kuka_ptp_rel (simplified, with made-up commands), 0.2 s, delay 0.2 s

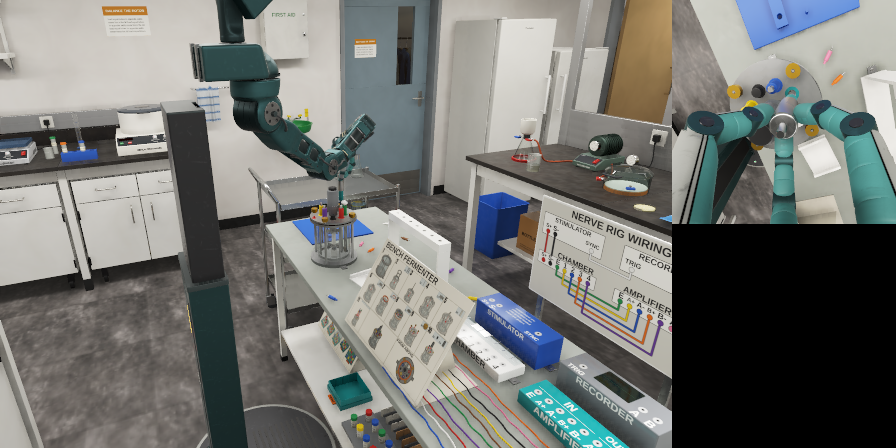R joints -30 46 72 56 -108 101, 479 373 342, -2 25 -97, 63 -75 -20, 20, tips 0 -19 151, 16 9 152, -15 9 152. Torso joints 836. Base. Camera -226 -1268 875, 35 85 -38, 92 -39 -2

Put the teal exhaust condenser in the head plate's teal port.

PTP_REL {A1 0.20, A2 -0.92, A3 -0.14, A4 0.06, A5 0.69, A6 -1.14}
GRIP(5.8)
